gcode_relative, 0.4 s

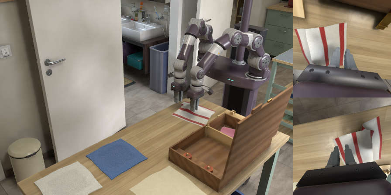R 504 -65 96, 1 0 -100, -100 1 -1, 20. L 508 60 92, 1 0 -100, 100 -2 1, 18. Base. Camera 1729 918 953, -61 -63 -47, -72 70 0

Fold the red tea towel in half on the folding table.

T1 G91 G1 X3.7 Y12.3 Z-21.6
T2 G91 G1 X-2.8 Y9.1 Z-21.6
